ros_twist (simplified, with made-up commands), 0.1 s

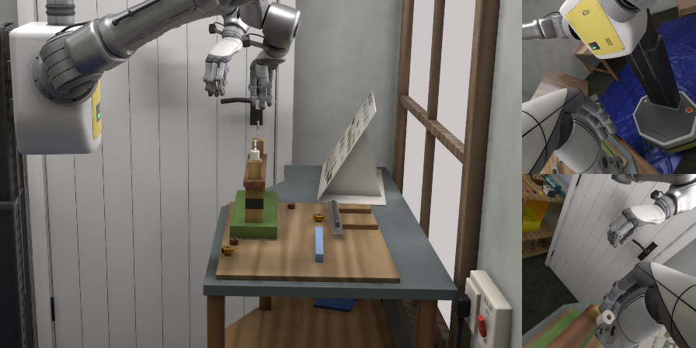R 526 52 307, -2 1 -100, -13 99 1, 14, tips 16 34 134, 25 65 136, 7 65 135, -11 59 132. L 443 301 304, 1 0 -100, 54 84 0, 33, tips 15 -26 134, 25 -75 135, 6 -76 135, -11 -76 131. Camera 232 -1849 609, 15 96 -25, 99 -15 1

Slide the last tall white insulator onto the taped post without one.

right_twist: {linear: {x: 0.023, y: 0.203, z: -0.072}, angular: {x: 0.01, y: -0.07, z: 0.09}}
right_gripper: {position: 0.000}
right_thumb: {thumb_x: 0.000, thumb_y: 0.000, thumb_z: 0.000}
right_index: {index_x: 0.000, index_y: 0.000, index_z: 0.000}
right_middle: {middle_x: 0.000, middle_y: 0.000, middle_z: 0.000}
right_ring: {ring_x: 0.000, ring_y: 0.000, ring_z: 0.000}
left_twist: {linear: {x: 0.000, y: -0.001, z: 0.000}, angular: {x: 0.00, y: 0.00, z: 0.00}}
left_gripper: {position: 0.034}
left_thumb: {thumb_x: 0.000, thumb_y: 0.000, thumb_z: 0.000}
left_index: {index_x: 0.000, index_y: 0.000, index_z: 0.000}
left_middle: {middle_x: 0.000, middle_y: 0.000, middle_z: 0.000}
left_ring: {ring_x: 0.000, ring_y: 0.000, ring_z: 0.000}
